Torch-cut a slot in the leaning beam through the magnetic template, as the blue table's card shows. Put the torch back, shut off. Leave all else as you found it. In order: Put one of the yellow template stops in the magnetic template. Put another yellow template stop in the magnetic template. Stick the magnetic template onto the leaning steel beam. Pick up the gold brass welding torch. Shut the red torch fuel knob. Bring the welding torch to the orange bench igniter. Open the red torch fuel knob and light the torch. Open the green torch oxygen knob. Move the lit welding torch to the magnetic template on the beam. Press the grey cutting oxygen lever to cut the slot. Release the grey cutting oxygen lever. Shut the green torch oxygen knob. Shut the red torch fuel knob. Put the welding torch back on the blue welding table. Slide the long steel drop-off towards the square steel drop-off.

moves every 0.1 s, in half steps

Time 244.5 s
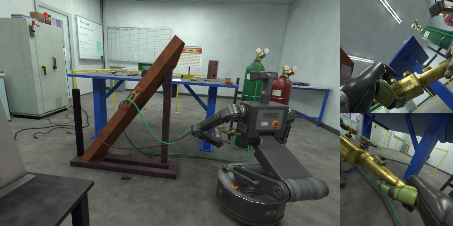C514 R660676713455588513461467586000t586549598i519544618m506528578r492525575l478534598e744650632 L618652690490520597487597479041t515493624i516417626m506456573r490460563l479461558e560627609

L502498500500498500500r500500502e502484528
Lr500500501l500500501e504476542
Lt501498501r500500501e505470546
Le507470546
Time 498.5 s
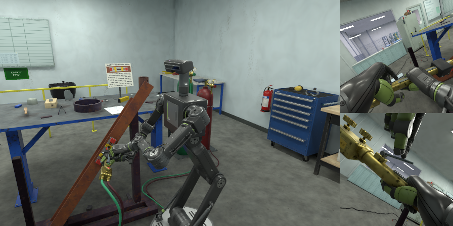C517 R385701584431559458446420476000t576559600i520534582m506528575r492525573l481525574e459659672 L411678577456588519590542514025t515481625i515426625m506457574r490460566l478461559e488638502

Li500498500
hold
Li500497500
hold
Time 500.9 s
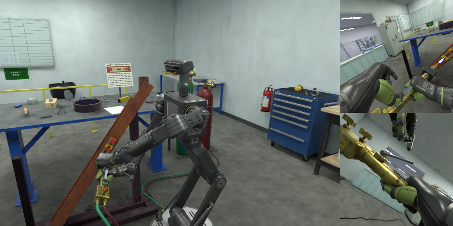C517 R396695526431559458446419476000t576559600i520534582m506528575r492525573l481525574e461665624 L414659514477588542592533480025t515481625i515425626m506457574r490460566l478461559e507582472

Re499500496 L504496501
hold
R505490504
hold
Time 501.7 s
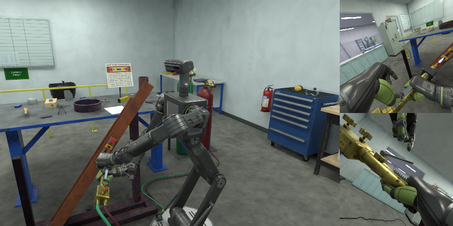C517 R396695527431559458446419476000t576559600i520534582m506528575r492525573l481525574e461665624 L415659515477588542592533480025t515481625i515425626m506457574r490460566l478461559e507582472

L502496505
L501496503500500500500
hold
L503496503
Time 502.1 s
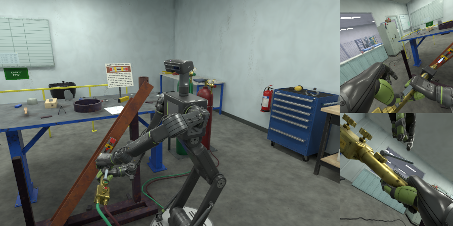C517 R396694527431559457446419476000t576559600i520534582m506528575r492525573l481525574e461665625 L414659515478588542592533480025t515481625i515425626m506457574r490460566l478461559e507582473

hold
hold
R505490504
hold
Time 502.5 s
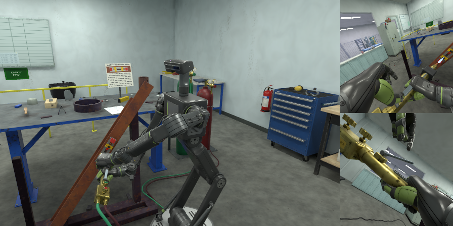C517 R396695527431559457446419476000t576559600i520534582m506528575r492525573l481525574e461665625 L414659515478588542592533480025t515481625i515425626m506457574r490460566l478461559e507582473

hold
hold
hold
hold
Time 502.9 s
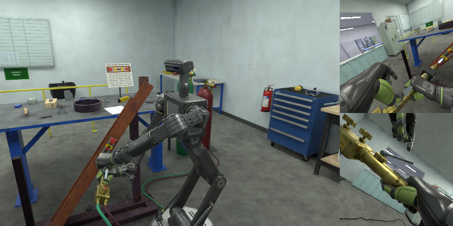C517 R396695527431559457446419476000t576559600i520534582m506528575r492525573l481525574e461665625 L414659515478588542592533480025t515481625i515425626m506457574r490460566l478461559e507582473

L505498498498488499500
L510498491494476500500
L515498488492470499500
L518498485491468501500
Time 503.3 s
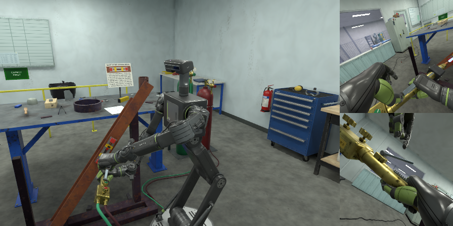C517 R396695527431559457446419476000t576559600i520534582m506528575r492525573l481525574e461665625 L416659512472590534595532495025t515481625i515425626m506457574r490460566l478461559e514588469

L517498482491466501500
L515498480491464501500
L512496483489462501500
L512496483490462499500
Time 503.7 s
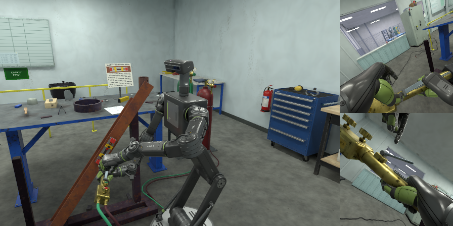C517 R396695527431559457446419476000t576559600i520534582m506528575r492525573l481525574e461665625 L418659507464591519593533519025t515481625i515425626m506457574r490460566l478461559e523602465

L512496483492464499500
L514498484491464501500
L514500484491464501500e485512506
L512500483489464501500
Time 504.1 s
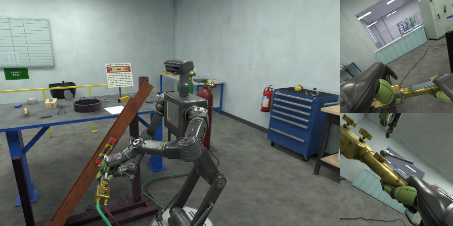C517 R396695527431559457446419476000t576559600i520534582m506528575r492525573l481525574e461665625 L421659502461592505586534538025t515481625i515425626m506457574r490460566l478461559e522606466

L512498485490464499500
L511498487492466499500
L511498487492468499500
L511498487492470499500
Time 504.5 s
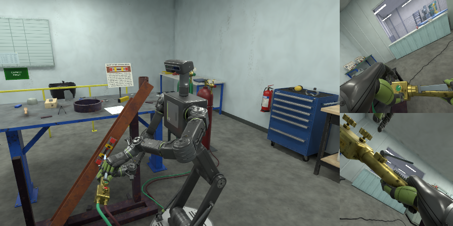C517 R396695527431559457446419476000t576559600i520534582m506528575r492525573l481525574e461665625 L423659497462592489573537557025t515481625i515425626m506457574r490460566l478461559e517608468

L508498490492474499500
L508498490494478500500e475502510
L506498494496482501500
L506498496496486499500
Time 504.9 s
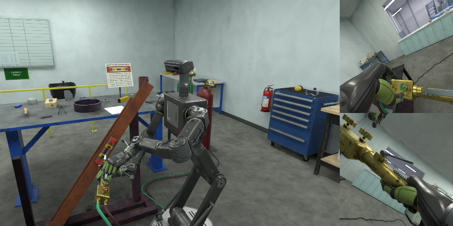C517 R396695527431559457446419476000t576559600i520534582m506528575r492525573l481525574e461665625 L424660494464591478562540567025t515481625i515425626m506457574r490460566l478461559e512609470

hold
L503496503498498499500
L503496503
hold
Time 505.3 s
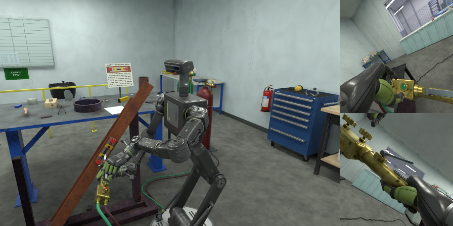C517 R396695527431559457446419476000t576559600i520534582m506528575r492525573l481525574e461665625 L424660494466591477561540568025t515481625i515425626m506457574r490460566l478461559e511610470

hold
hold
hold
hold
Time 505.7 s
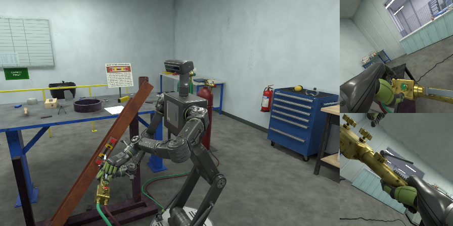C517 R396695527431559457446419476000t576559600i520534582m506528575r492525573l481525574e461665625 L424660494466591477561540568025t515481625i515425626m506457574r490460566l478461559e511610470

hold
hold
hold
hold
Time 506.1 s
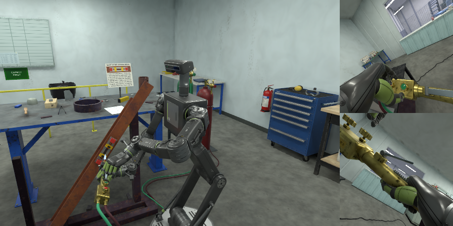C517 R396695527431559457446419476000t576559600i520534582m506528575r492525573l481525574e461665625 L424660494466591477561540568025t515481625i515425626m506457574r490460566l478461559e511610470

hold
hold
hold
hold
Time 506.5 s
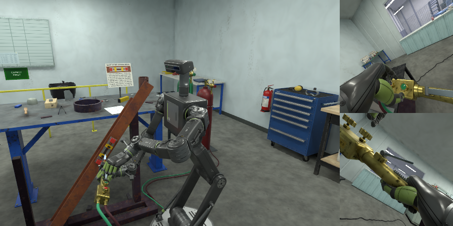C517 R396695527431559457446419476000t576559600i520534582m506528575r492525573l481525574e461665625 L424660494466591477561540568025t515481625i515425626m506457574r490460566l478461559e511610470

hold
hold
hold
hold
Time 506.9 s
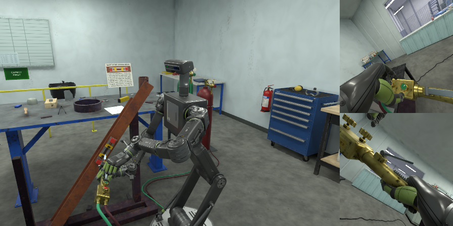C517 R396695527431559457446419476000t576559600i520534582m506528575r492525573l481525574e461665625 L424660494466591477561540568025t515481625i515425626m506457574r490460566l478461559e511610470

hold
hold
hold
hold
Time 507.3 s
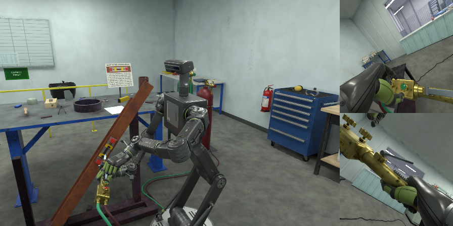C517 R396695527431559457446419476000t576559600i520534582m506528575r492525573l481525574e461665625 L424660494466591477561540568025t515481625i515425626m506457574r490460566l478461559e511610470

hold
hold
hold
hold
